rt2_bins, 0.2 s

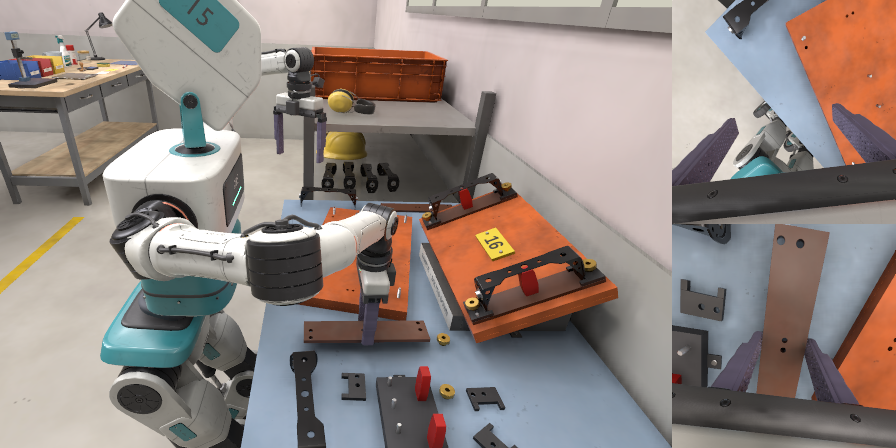R 437 -167 892, -1 0 -100, -3 100 0, 58. L 271 330 1109, 0 0 -100, 87 -50 0, 128. Base. Camera 328 -824 1497, 5 88 -47, 100 -3 4

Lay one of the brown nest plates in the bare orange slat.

0 126 142 163 127 128 114 160 128 128 128 128 128 128 0 128 128 128
